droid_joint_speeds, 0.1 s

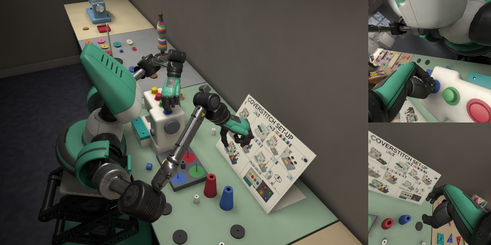R joints 150 58 -87 97 91 -94 38, 558 -260 325, 1 0 -100, 100 0 1, 37, tips 15 21 124, 24 73 126, 7 73 125, -10 41 65, -21 39 60. L joints 121 50 -61 114 136 -90 -34, 369 79 246, 0 0 -100, 39 92 0, 0, tips 15 -39 124, 24 -51 126, 6 -48 125, -9 -40 62, -21 -39 56. Torso joints 88. Base. Camera 286 -954 1008, 11 77 -63, 99 -15 0

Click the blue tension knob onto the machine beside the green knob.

[0.00, 0.00, 0.00, 0.00, 0.00, 0.00, 0.00, 0.61, 0.000, 0.000, 0.000, 0.000, 0.000, 0.000, 0.000, 0.000, 0.000, 0.000, 0.000, 0.000, 0.000, 0.000, 0.000, 0.02, -0.01, 0.01, -0.03, 0.01, -0.02, 0.01, 1.00, 0.000, 0.000, 0.000, 0.000, 0.000, 0.000, 0.000, 0.000, 0.000, 0.000, 0.000, 0.000, 0.000, 0.000, 0.000, 0.000, 0.000, 0.000, 0.00]
